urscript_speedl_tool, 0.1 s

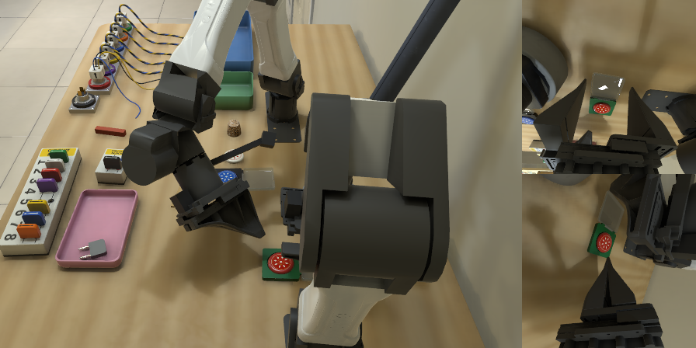R 8 542 471, 51 68 -52, 46 -73 -51, 0. L 126 566 445, -10 99 -1, -2 -1 -100, 72. Camera 600, 1 67 74, 100 -2 0

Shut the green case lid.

speedl(in_tool([0.010, -0.009, 0.075, -0.06, 0.07, -0.02]), a=5) # right
rq_move(255) # right
speedl(in_tool([0.005, -0.004, 0.053, 0.00, 0.00, 0.00]), a=5) # left
rq_move(23) # left
